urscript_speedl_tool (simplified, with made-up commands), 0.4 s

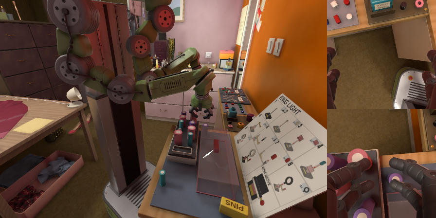R 184 370 680, 16 87 47, 95 0 -32, 25, tips 18 -23 145, 18 19 145, -18 20 145, -18 -20 145. L 262 346 896, 39 91 -17, -46 4 -88, 126, tips 18 74 147, 18 -74 147, -18 -74 147, -18 74 147. Base. Camera 495, -1 45 89, 100 3 0

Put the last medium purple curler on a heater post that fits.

right: speedl(in_tool([-0.018, 0.059, 0.039, -0.05, 0.10, 0.12]), a=5)
right: rq_move(178)
right: set_thumb([0.000, -0.014, 0.003])
right: set_index([0.000, 0.025, 0.005])
right: set_middle([0.000, 0.021, 0.007])
right: set_ring([0.000, -0.021, 0.007])
left: speedl(in_tool([0.000, 0.000, 0.000, 0.00, 0.00, 0.00]), a=5)
left: rq_move(0)
left: set_thumb([0.000, 0.000, 0.000])
left: set_index([0.000, 0.000, 0.000])
left: set_middle([0.000, 0.000, 0.000])
left: set_ring([0.000, 0.000, 0.000])
set_base([0.000, 0.000, 0.000])
